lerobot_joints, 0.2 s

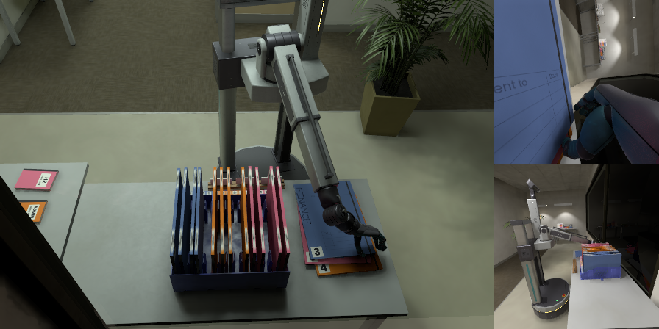R joints -2 68 236 -119 55 37, 802 164 40, 60 17 -78, -19 98 7, 54, tips 14 13 122, 21 82 123, 4 82 123, -13 83 119, -28 84 106. Torso joints 713. Base. Camera 1370 -503 1359, -62 18 -76, 25 97 3
{"j1.pos": -1.9, "j2.pos": 68.4, "j3.pos": 236.4, "j4.pos": -119.3, "j5.pos": 55.1, "j6.pos": 37.5, "grip.pos": 58, "thumb_x.pos": 13.6, "thumb_y.pos": 12.8, "thumb_z.pos": 121.6, "index_x.pos": 20.9, "index_y.pos": 82.2, "index_z.pos": 122.7, "middle_x.pos": 4.1, "middle_y.pos": 81.9, "middle_z.pos": 122.6, "ring_x.pos": -12.5, "ring_y.pos": 82.5, "ring_z.pos": 119.5, "little_x.pos": -28.0, "little_y.pos": 84.0, "little_z.pos": 105.9, "t1.pos": 712.9, "forward.pos": 0.0, "left.pos": 0.0, "turn_left.pos": 0.0}

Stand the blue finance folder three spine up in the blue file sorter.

{"j1.pos": -1.4, "j2.pos": 67.4, "j3.pos": 207.5, "j4.pos": -118.8, "j5.pos": 55.1, "j6.pos": 36.5, "grip.pos": 58, "thumb_x.pos": 15.1, "thumb_y.pos": 12.7, "thumb_z.pos": 121.6, "index_x.pos": 20.9, "index_y.pos": 82.4, "index_z.pos": 122.7, "middle_x.pos": 4.1, "middle_y.pos": 82.0, "middle_z.pos": 122.6, "ring_x.pos": -12.5, "ring_y.pos": 82.7, "ring_z.pos": 119.5, "little_x.pos": -27.9, "little_y.pos": 84.3, "little_z.pos": 106.3, "t1.pos": 712.9, "forward.pos": 0.1, "left.pos": 0.0, "turn_left.pos": 0.0}
